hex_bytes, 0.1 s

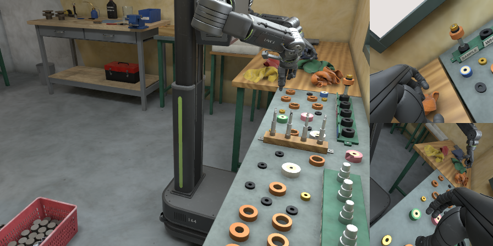R 355 364 1078, 0 100 1, 32 -1 95, 39, tips 13 13 105, 20 64 106, 5 66 105, -9 33 56, -18 32 50. L 639 405 1610, -3 100 -8, -96 0 28, 30, tips 13 -9 91, 13 -67 91, 5 -37 63, -8 -34 56, -18 -33 50. Base. Camera 563, 0 43 90, 100 0 0

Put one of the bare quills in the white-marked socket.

80C7528828047FA7F497C8008008008007E18018008008008008008008008008008937BE8FF80D83A782AAE7FF7E080380782A7FA8008007F48008017F4800800800800800800
